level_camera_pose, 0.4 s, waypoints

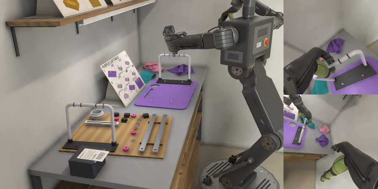R 585 336 2108, 0 100 0, -70 0 71, 96, tips 15 -12 123, 21 106 124, 4 106 125, -13 107 122, -28 104 102. L 216 523 2109, 0 100 3, -28 3 -96, 11, tips 15 -33 124, 24 -59 125, 7 -59 125, -10 -43 56, -22 -42 51. Base. Camera 742, -2 36 93, 100 5 0
R646584777500600500430500571096t500500500i500500500m500500500r500500500l500500500 L554631777500600503472503404011t500500500i500500500m500500500r500500500l500500500 B500500500

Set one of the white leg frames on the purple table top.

L555632780497600498472498404000t503478492i498511497m499509496l501501501
